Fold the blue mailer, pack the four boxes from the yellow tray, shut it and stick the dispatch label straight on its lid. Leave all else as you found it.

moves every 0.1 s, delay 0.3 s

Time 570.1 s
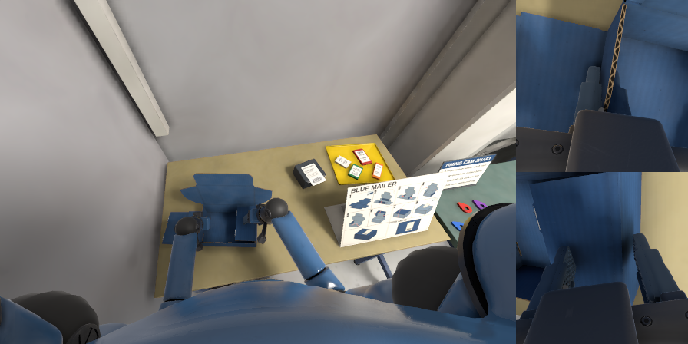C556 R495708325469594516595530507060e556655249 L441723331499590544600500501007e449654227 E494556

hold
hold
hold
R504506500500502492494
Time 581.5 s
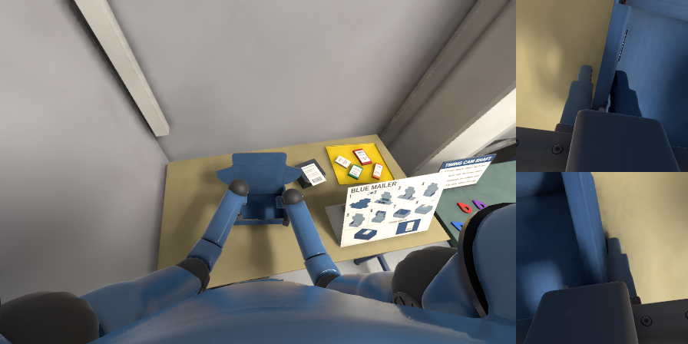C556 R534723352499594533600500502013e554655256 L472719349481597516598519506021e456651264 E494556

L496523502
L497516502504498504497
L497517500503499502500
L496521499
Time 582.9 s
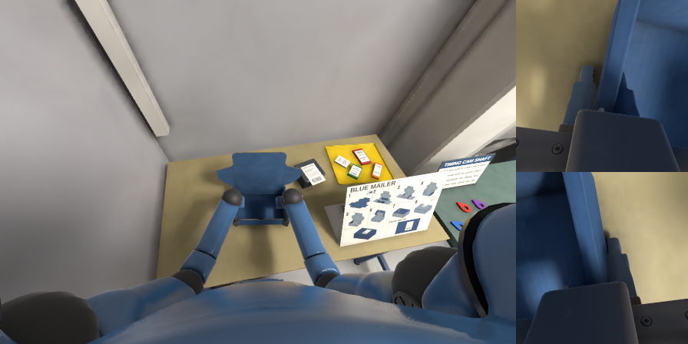C556 R534724353500595532600500502013e553655258 L473724352491594532600508505018e454653260 E494556

R499500504
hold
R500502502500500500500 L500502503500500500500
R500504501498500500487
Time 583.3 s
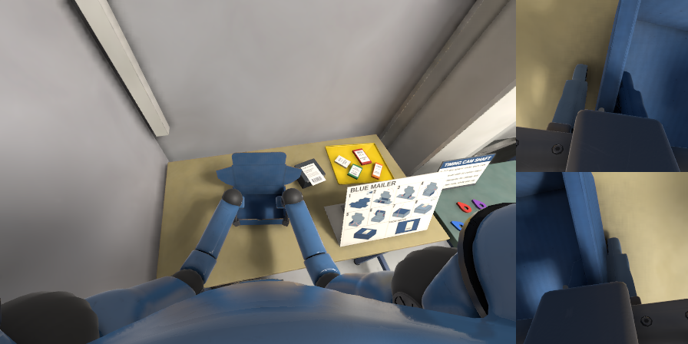C556 R534723353500595532600500502018e553655258 L473724352490594531599509505030e454652260 E494556

hold
L499503500
hold
hold
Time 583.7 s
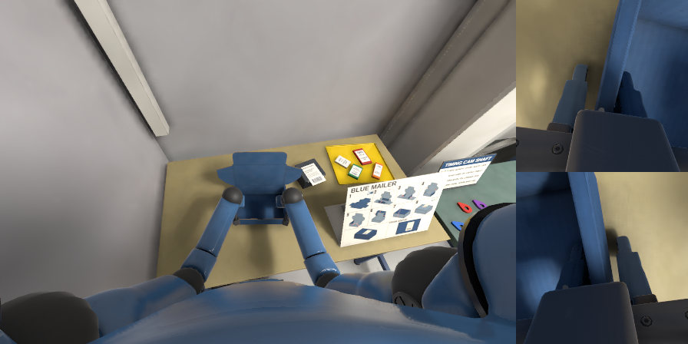C556 R534723352500595531600500502030e553655257 L473723351490595530600509505030e454652259 E494556

R500496501500500500513 L499499499
R500489501 L499492499
R500472500 L499474500
R500457499 L500455500
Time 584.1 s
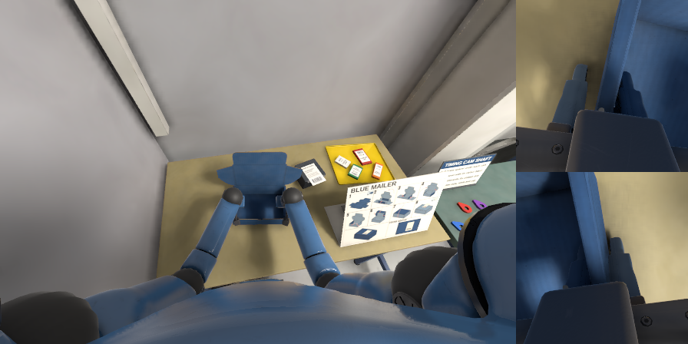C556 R534722352500595531600500502017e553655257 L473723351490595530599509505030e454652259 E494556

R503451499 L499446498499500499500
R510453500500501500500 L496447494497501498500
R530464505498503500500 L484456486496501497500
R550476509495506501540 L471468477496501497500
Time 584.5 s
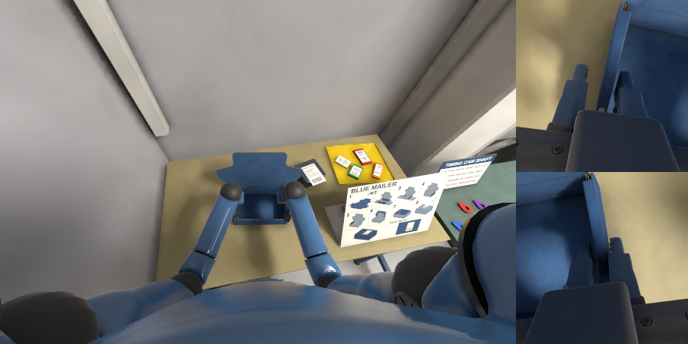C556 R535706352499595531600500502018e554655256 L473706351490595531600508505030e454653257 E494556

R561482512493508501540 L462479470496501498500
R562483514492508501535 L458486467496500498500
R561485517491509501500 L457489465496500498500
R560486521491510501500 L457489464496501498500
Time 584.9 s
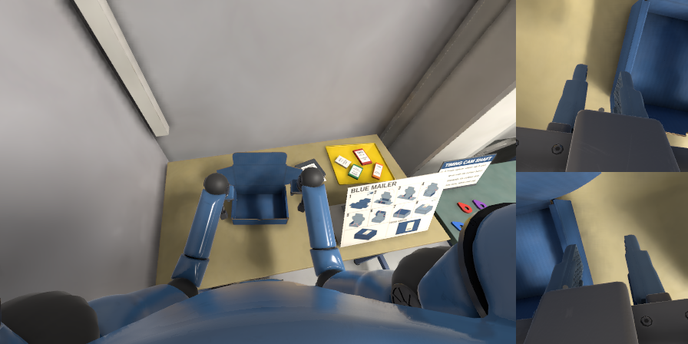C556 R553693355500597525600501494059e555654262 L462691341495597526600505503030e450654250 E494556

R559487525492511501500 L457490465496501498500
R559487527492511501500 L459491468496501498500
R558487527492510501500 L475494480
R556488526492509501500 L492498493
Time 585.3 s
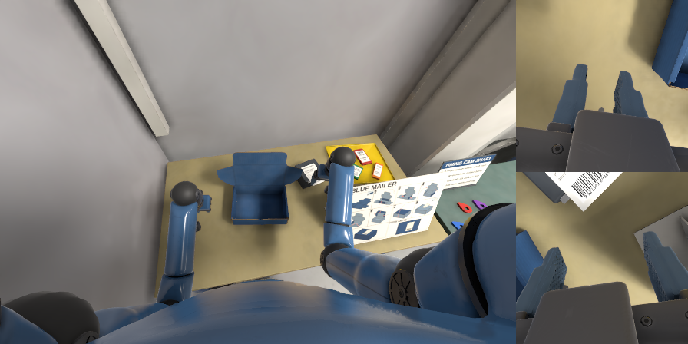C556 R576688362501599514598502482079e559651276 L445687328498598521600502502030e448655242 E494556

R549491522494507500500 L499500499
R538493516497505499500
R520496508499503499500
R506498502
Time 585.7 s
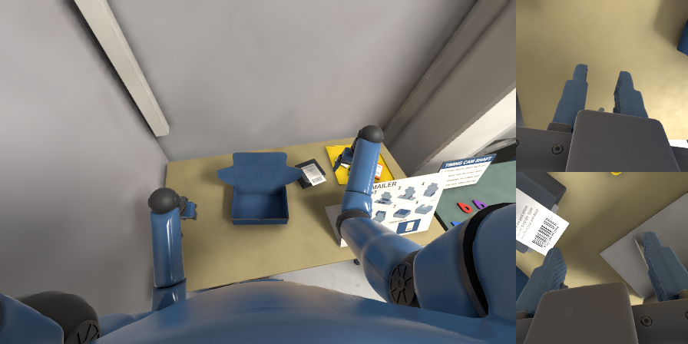C556 R603682375500600501594501466079e575637300 L437685321499598518600500501030e448655236 E494556

hold
hold
hold
hold
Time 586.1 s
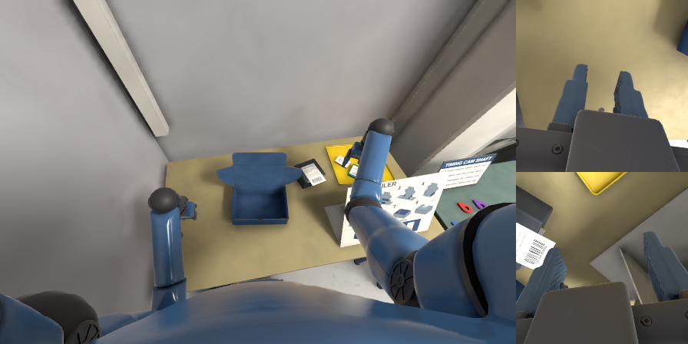C556 R609681377500600500593500464079e577634304 L437685321499598518600501501030e448655236 E494556

R500501501
R500501501
hold
hold
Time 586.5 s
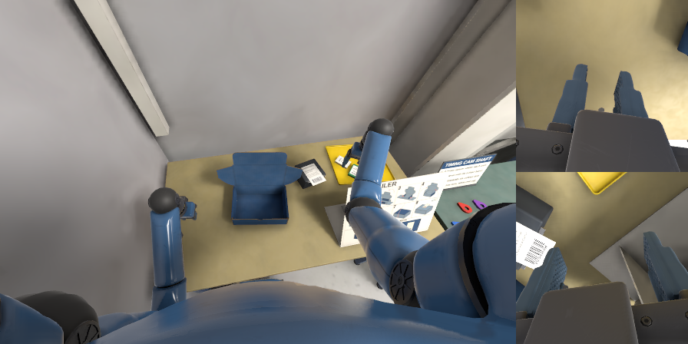C556 R608681377500600500593500464079e577634304 L437685321499598518600501501030e448655236 E494556

hold
B500496504
B499490510
B498483517
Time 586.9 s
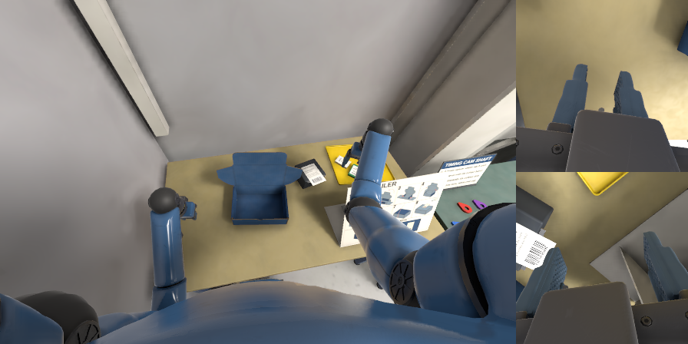C556 R608681377500600500593500464079e577634304 L437685321499598518600500501030e448655236 E494556

L503499500500500500500 B498476523
R503501500 B498470530
B497464536
B497459540
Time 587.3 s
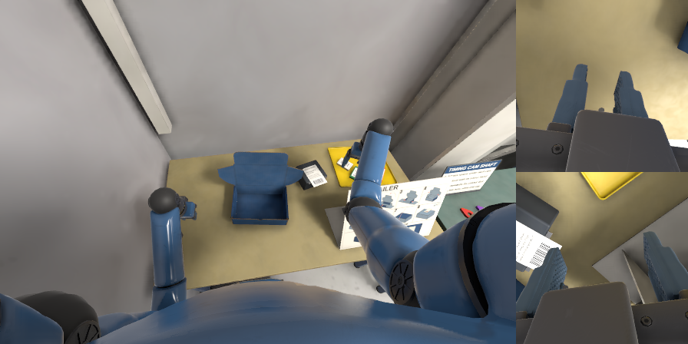C556 R609681377501600500593499464079e579634304 L437685321500598518600500501030e449655236 E494556

B497455544
B498452548
B497449552
L500500500 B497447554
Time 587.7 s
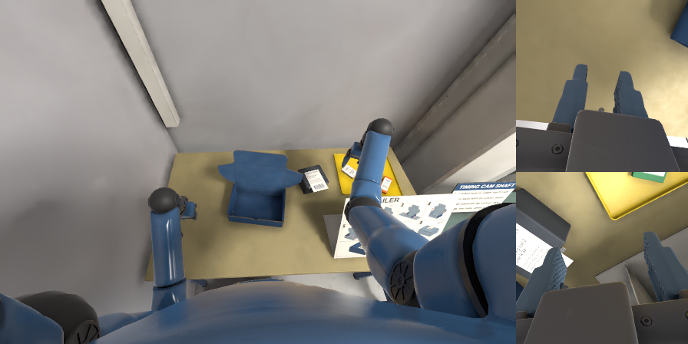C556 R609681377501600501593500464079e578634304 L437685321500598518600500501030e448655237 E494556

B497446554
B498447553
B497448553
B497450551
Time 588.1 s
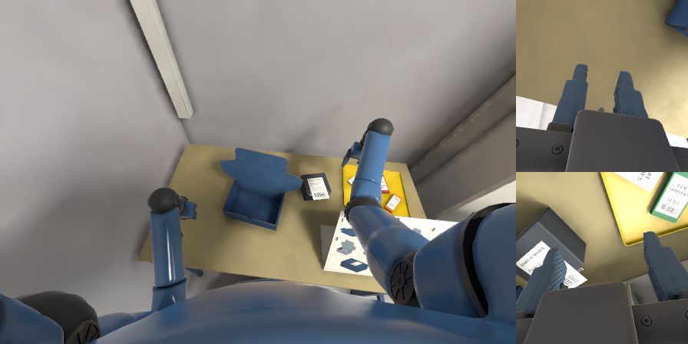C556 R608681377500600500593500464079e577634304 L437685321500598518600500501030e448655237 E494556

B497452548
B498456544
B498460540
B497465535
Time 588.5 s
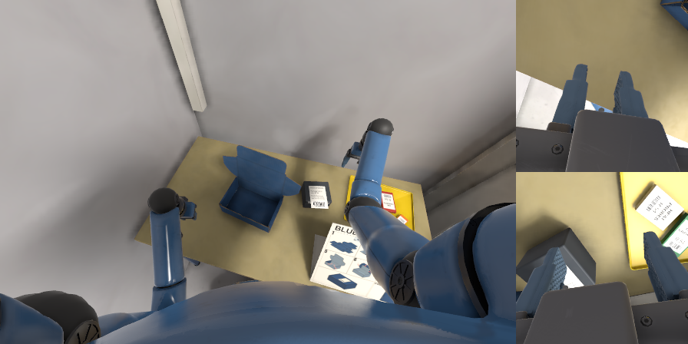C556 R608681377500600500593500464079e577634304 L436685321500598518600500501030e448655236 E494556

B497471529
B498478522
B499485516
B499491509
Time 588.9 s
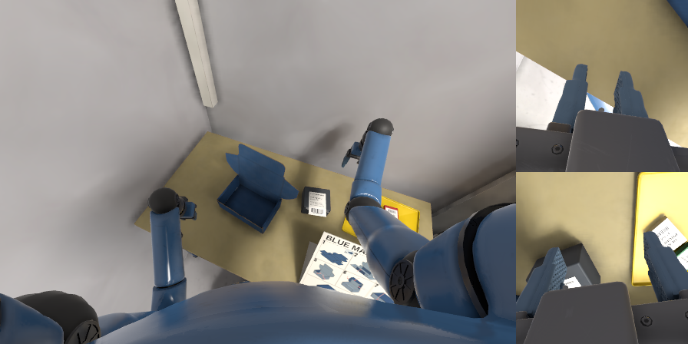C556 R608682377500600500593500464079e577634304 L436685321499598518600500501030e447655236 E494556

hold
hold
hold
hold
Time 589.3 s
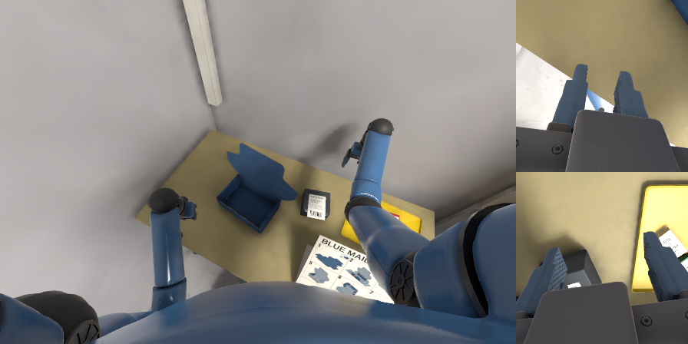C556 R608682377500600500593500464079e577634304 L436685321499598518600500501030e448655236 E494556

hold
hold
R512506488500500500497
R523513475499500500500
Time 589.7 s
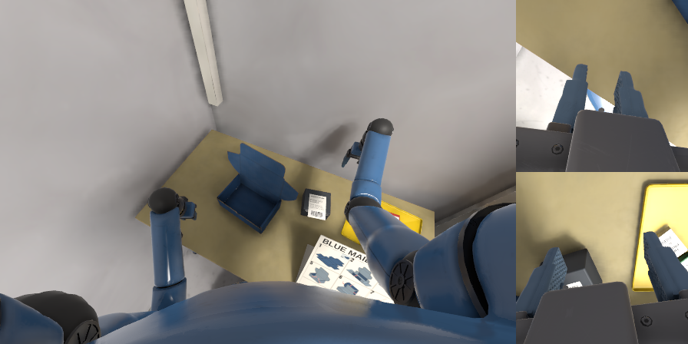C556 R609681377501600500593500464079e578634304 L437685321500598518600500501030e448655236 E494556

R532521464498500501500
R538525457498500501500
R541528454498500501500
R542528455498500501500
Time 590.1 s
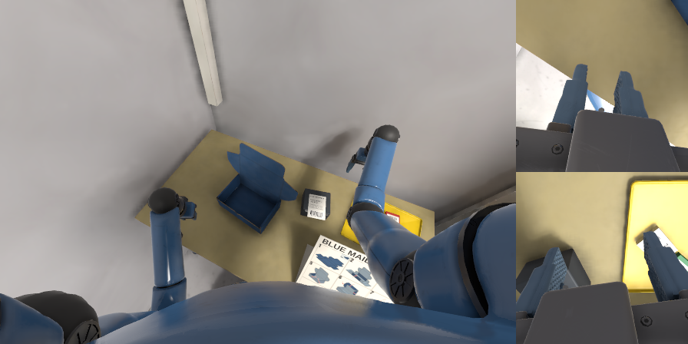C556 R617687368500600499593500464079e580637298 L437685321500598518600500501030e448655236 E494556

R541528455497500501500
R541528455496500501500
R541528454
R539526455498500500500
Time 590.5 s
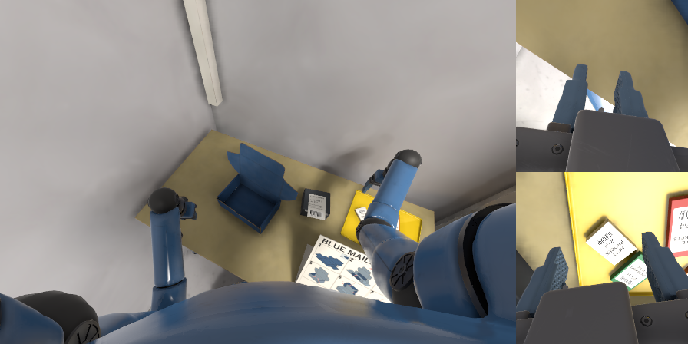C556 R635699348497600496593501464076e586640289 L436685321500598518600500501030e448655236 E494556

R532524462
R524520473
R513511486499500499500
R504503496
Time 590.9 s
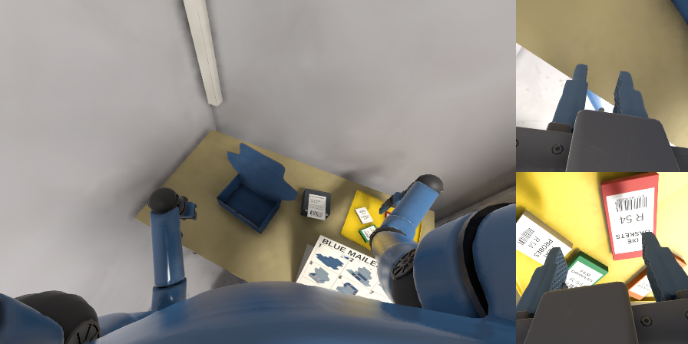C556 R652711329496600492593501464076e593640283 L436685321500598518600500501030e448655236 E494556

hold
hold
R500499500
hold
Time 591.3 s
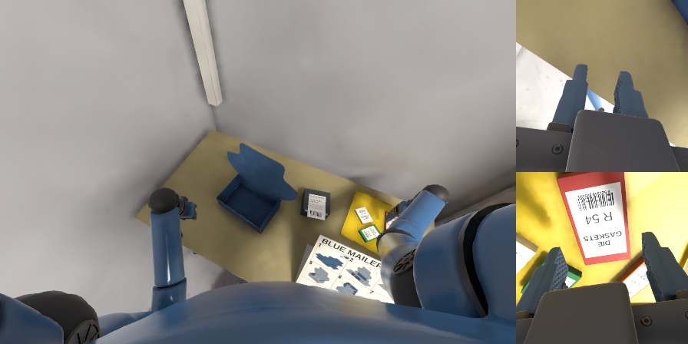C556 R655714326497600492593500464076e595639282 L436685321500598518600500501030e448655236 E494556

R500499499
R500498499
hold
hold
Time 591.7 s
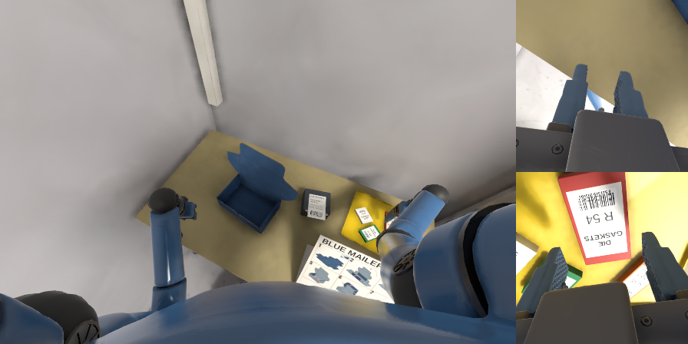C556 R655714326497600492593500464076e595639282 L437685321500598518600500501030e448655236 E494556

hold
R501506502500500500497
R502513504
R503515505
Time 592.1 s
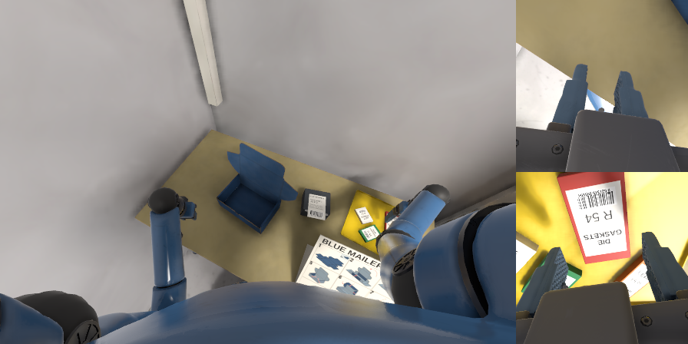C556 R655714325497600492593500464076e595639282 L437685321500598518600500501030e448655236 E494556

R503514505501501500500
R501512503501501500497
R500509501500500500500
R499508500
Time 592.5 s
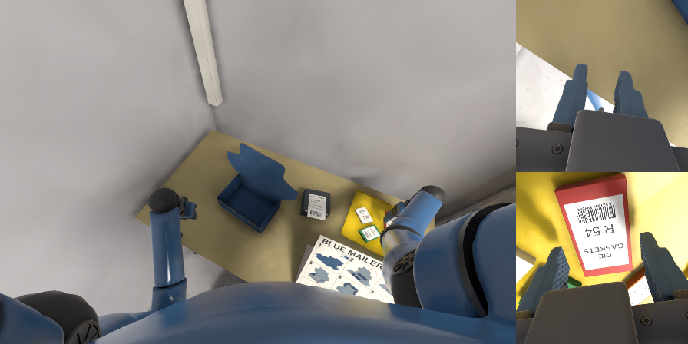C556 R656720327497600492593500464073e599636285 L436685321500598518600500501030e448655236 E494556

R500507500
hold
R500501500
hold
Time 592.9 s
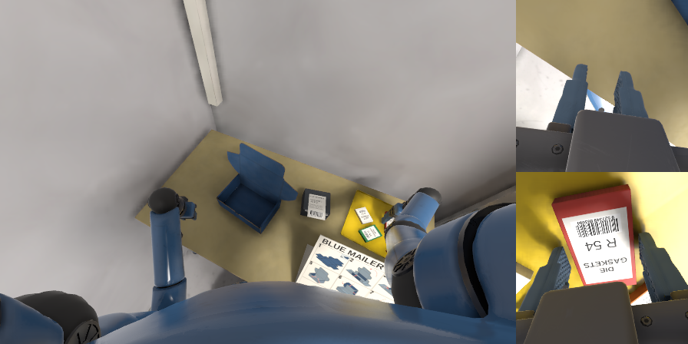C556 R656724328497600492593500464070e601634287 L437685321500598518600500501030e448655236 E494556

R500500499500500500497
hold
hold
R500500500500500500497
hold
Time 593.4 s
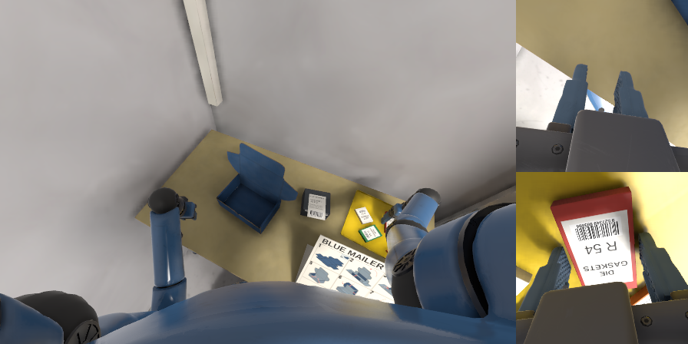C556 R656724327497600492593500464070e601633287 L437685321500598518600500501030e448655236 E494556

R500499500500500500497
hold
R499500500500500500497
hold
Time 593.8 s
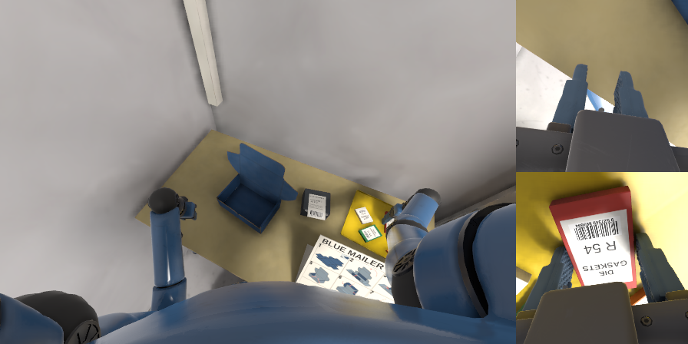C556 R656724327497600492593500464062e601633287 L437685321500598518600500501030e448655236 E494556

R500500500500500500497
hold
hold
hold
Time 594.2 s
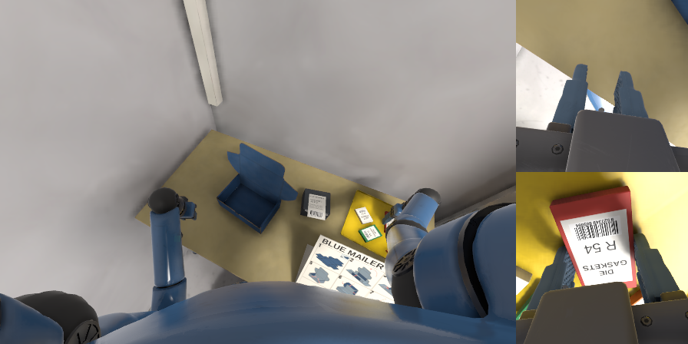C556 R656724328497600492593500464059e601633287 L437685321500598518600500501030e448655236 E494556

R500496500
R500491500
R500484500
R500479500
R500485500
hold
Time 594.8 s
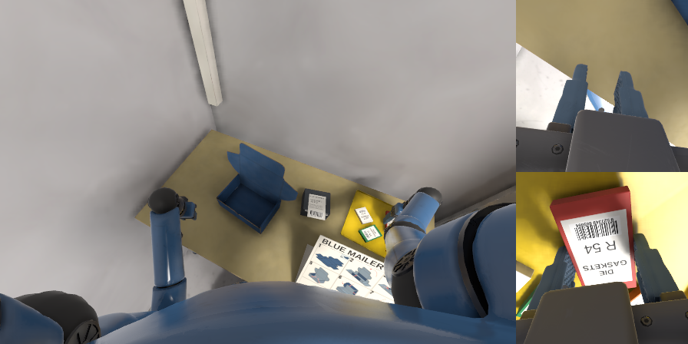C556 R656720328497600492593500464059e599635285 L436685321500598518600500501030e448655236 E494556

R500499500
hold
hold
hold
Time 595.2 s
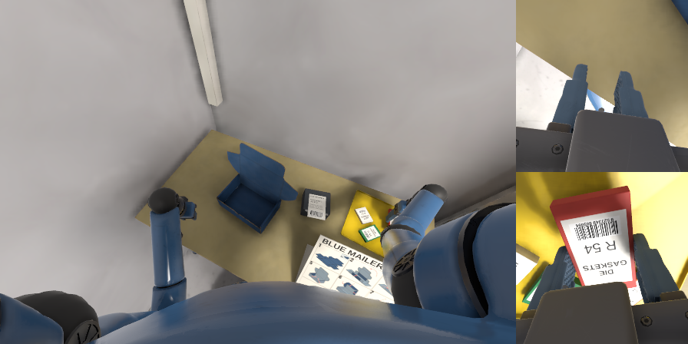C556 R656717328497600492593500464059e598636285 L437685321500598518600500501030e448655236 E494556

hold
hold
R499500500
hold
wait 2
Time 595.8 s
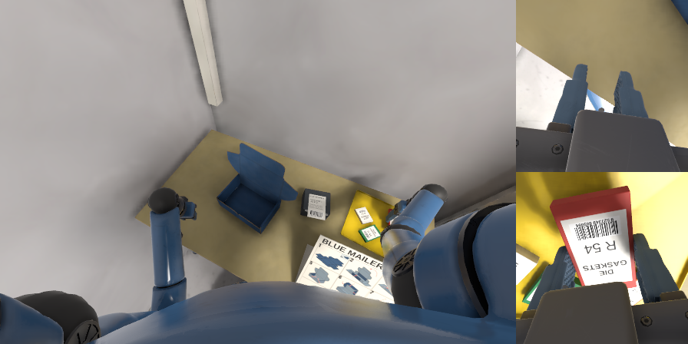C556 R656717328497600492593500464059e598636285 L437685321500598518600500501030e448655236 E494556

R505484496504501501500
R511468492508501503500
R516455488512502504500
R520447485515503504500
R521444481517503504500
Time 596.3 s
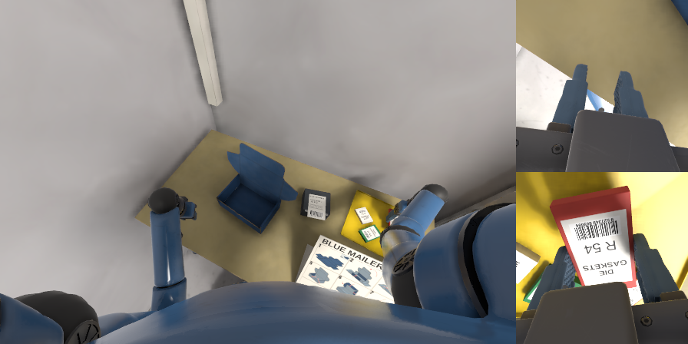C556 R658712326495600496593503463059e597638281 L437685321500598518600500501030e448655236 E494556

R521443480518503504500
R519442480520504502500
R514441479521505500500
R503442478521506499500
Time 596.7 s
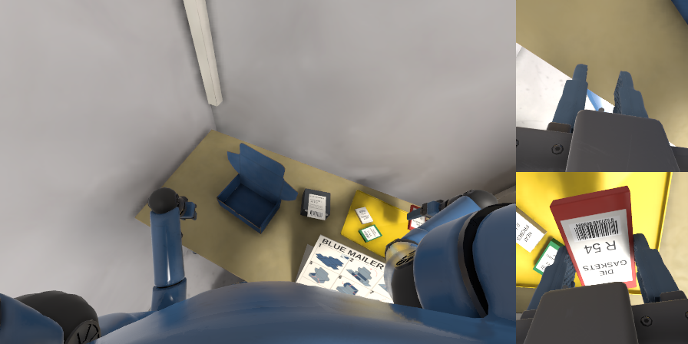C556 R665693321491598516591515462059e600639274 L437685321500598518600500501030e448655236 E494556

R492443479522507497500
R473452483519508495500
R456464489514509494500
R444481500507508495500
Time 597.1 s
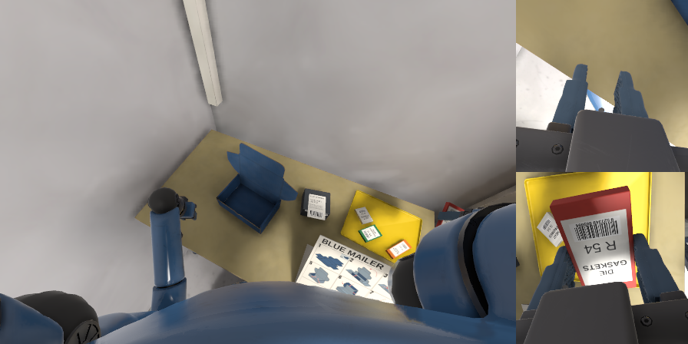C556 R670664311494587549588528462059e600642261 L436685321499598518600500501030e448655236 E494556

R439495509501506497500
R438507514496503499500
R438514516492502501500
R439517516490502502500
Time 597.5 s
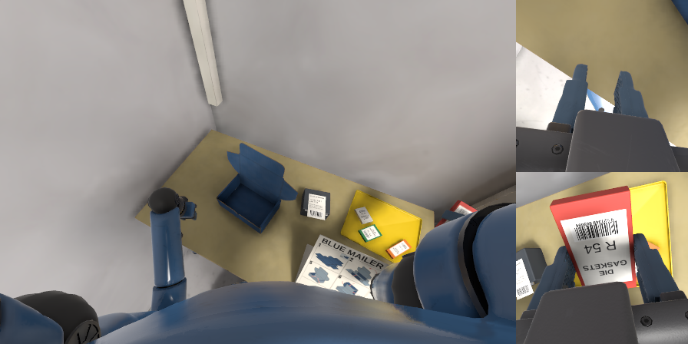C556 R654651307507577563586528457059e585650257 L436685321499598518600500501030e448655237 E494556

R440519516489501503500
R440520514489500504500
R439520513489499504500
R439519511490499503500
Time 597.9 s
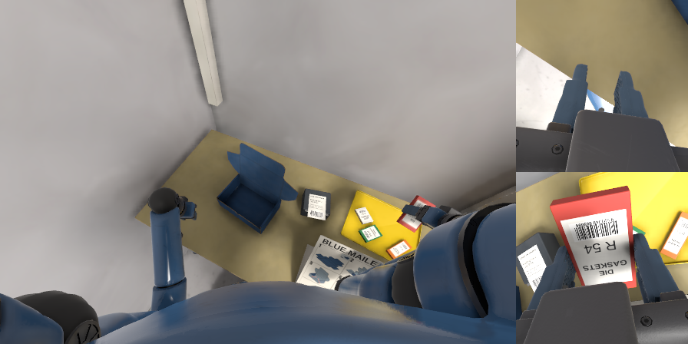C556 R624657314510585552584522450059e559655253 L437685321499598518600500501030e448655236 E494556

R438518508490499503500
R437518505491498504500
R437517503492498504500
R436516501493498504500
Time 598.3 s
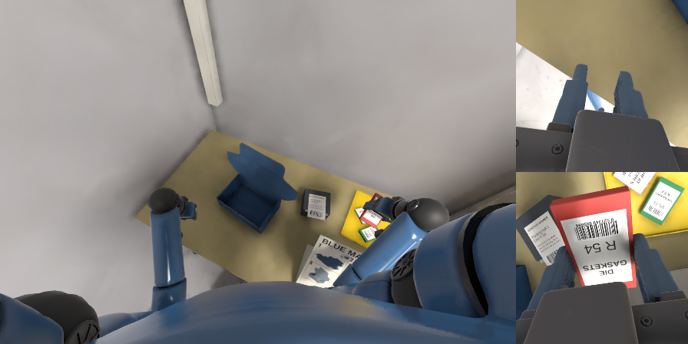C556 R597665319505592538583517447059e551655244 L437685321499598518600500501030e448655236 E494556

R436516499493498504500
R436516499494498504500
R436515501494498503500
R437516505494498502500
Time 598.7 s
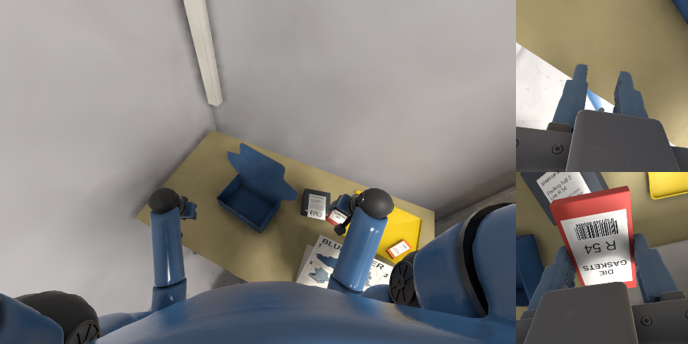C556 R570673320500597526584514447059e552654236 L437685321500598518600500501030e448655236 E494556

R437517508495499502500
R439519513495500502500
R441521518494500501500
R444523523494500500500
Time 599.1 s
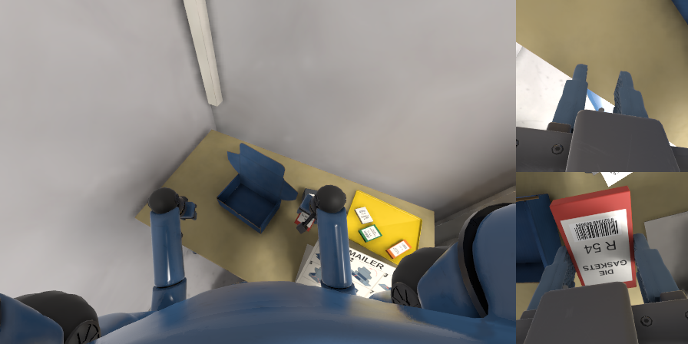C556 R542680321498598517584511448059e557654240 L437685321499598518600500501030e448655237 E494556

R447526527493501500500
R454531531492502500500
R462537533492503501500
R472546530493503502500
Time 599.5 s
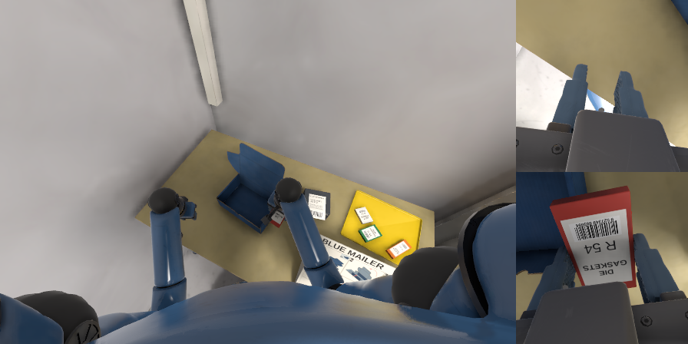C556 R517689329498600509584506446059e551654258 L437685321499598518600500501030e448655236 E494556

R481552525493502503500
R491548516495502503500
R497539508498501503500
R500526503
